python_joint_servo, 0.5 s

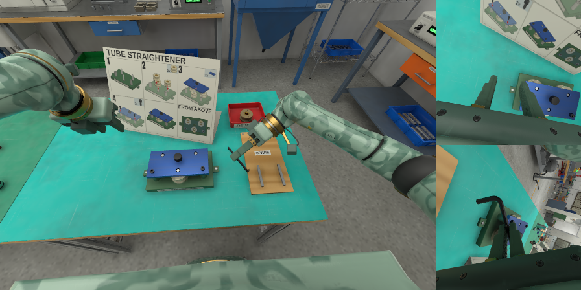R joints 52 39 -58 95 136 -88 18, 407 -75 118, -32 76 -57, -56 33 76, 6. L joints 81 61 -74 124 99 -104 93, 470 264 200, 36 1 -93, -1 -100 -1, 40. Torso joints 348. Base. Head -4 54. Camera 135 -4 555, 59 -4 -81, -7 -100 0
right.servo_j([0.906, 0.689, -1.015, 1.661, 2.367, -1.527, 0.315])
right.gripper.move(0.006)
left.servo_j([1.411, 1.063, -1.299, 2.160, 1.719, -1.809, 1.628])
left.gripper.move(0.040)
torso.move(0.348)
base.move(0.000, 0.000, 0.000)
head.move(-0.068, 0.943)

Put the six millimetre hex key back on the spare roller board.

right.servo_j([1.004, 0.774, -1.092, 1.806, 2.254, -1.693, 0.327])
left.servo_j([1.405, 1.075, -1.294, 2.164, 1.704, -1.797, 1.617])
